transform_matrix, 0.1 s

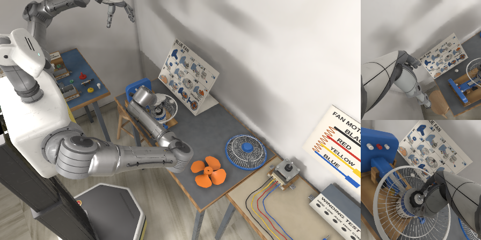R 544 96 932, 0 -1 -100, 93 36 0, 31, tips 13 18 134, 17 84 135, 6 49 68, -11 47 60. L 529 385 1314, 0 0 -100, -100 0 0, 104, tips 9 10 133, 25 -112 135, 7 -113 135, -11 -113 131. Base. Camera 122 -718 1959, 36 52 -77, 83 -56 1
right matrix: -0.358 0.934 0.001 0.544 0.934 0.358 -0.015 0.096 -0.014 -0.004 -1.000 0.932; gripper: 0.031; thumb: 0.013 0.018 0.134; index: 0.017 0.084 0.135; middle: 0.006 0.049 0.068; ring: -0.011 0.047 0.060
left matrix: 0.000 -1.000 -0.002 0.529 -1.000 0.000 -0.003 0.385 0.003 0.002 -1.000 1.314; gripper: 0.104; thumb: 0.009 0.010 0.133; index: 0.025 -0.112 0.135; middle: 0.007 -0.113 0.135; ring: -0.011 -0.113 0.131
base: 0.000 0.000 0.000

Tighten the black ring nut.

right matrix: -0.760 0.650 -0.001 0.543 0.650 0.760 -0.010 0.095 -0.006 -0.009 -1.000 0.932; gripper: 0.033; thumb: 0.013 0.017 0.134; index: 0.018 0.084 0.135
left matrix: 0.000 -1.000 -0.001 0.529 -1.000 0.000 -0.001 0.384 0.001 0.001 -1.000 1.314
base: 0.000 0.000 -0.001
